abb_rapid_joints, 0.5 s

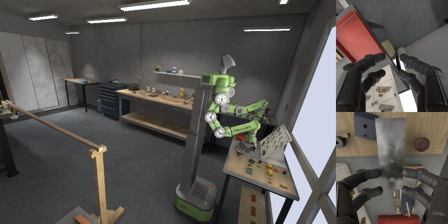R joints -29 -21 46 86 135 137 -21, 385 0 67, 1 13 -99, -100 1 -1, 34, tips 18 -25 131, 18 25 131, -18 25 130, -18 -25 131. L joints 38 -3 73 44 118 151 -43, 441 475 176, 0 0 -100, 54 84 -1, 26, tips 18 21 146, 18 -21 147, -18 -21 147, -18 21 147. Torso joints 831. Base. Camera 278 -1432 766, -44 84 -32, 87 49 8
T_ROB_R: MoveAbsJ [-28.6,-20.6,46.3,86.0,134.7,137.1,-20.8], vmax, fine, tool0;
T_ROB_R: g_MoveTo 34.4;
T_ROB_R: Set_thumb [18.5,-25.4,130.7];
T_ROB_R: Set_index [18.4,25.0,130.7];
T_ROB_R: Set_middle [-18.4,24.9,130.4];
T_ROB_R: Set_ring [-18.4,-25.0,130.7];
T_ROB_L: MoveAbsJ [37.7,-3.3,73.1,43.7,117.8,150.5,-42.9], vmax, fine, tool0;
T_ROB_L: g_MoveTo 25.6;
T_ROB_L: Set_thumb [18.4,21.0,146.3];
T_ROB_L: Set_index [18.4,-20.6,146.7];
T_ROB_L: Set_middle [-18.4,-20.6,146.7];
T_ROB_L: Set_ring [-18.4,20.6,146.7];
Set_torso [831.1];
Set_base [0.0,0.0,0.0];

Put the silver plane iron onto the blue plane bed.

T_ROB_R: MoveAbsJ [-45.3,-9.8,39.5,83.1,139.0,132.4,-0.5], vmax, fine, tool0;
T_ROB_R: g_MoveTo 19.6;
T_ROB_R: Set_thumb [18.5,-19.1,127.7];
T_ROB_R: Set_index [18.4,15.4,126.6];
T_ROB_R: Set_middle [-18.4,15.3,126.4];
T_ROB_R: Set_ring [-18.4,-14.6,126.6];
T_ROB_L: MoveAbsJ [37.7,-3.4,73.2,43.8,117.8,150.5,-42.9], vmax, fine, tool0;
T_ROB_L: g_MoveTo 25.5;
T_ROB_L: Set_thumb [18.4,21.1,146.3];
T_ROB_L: Set_index [18.4,-21.0,146.8];
T_ROB_L: Set_middle [-18.4,-21.0,146.8];
T_ROB_L: Set_ring [-18.4,20.9,146.8];
Set_base [-0.1,0.0,0.0];
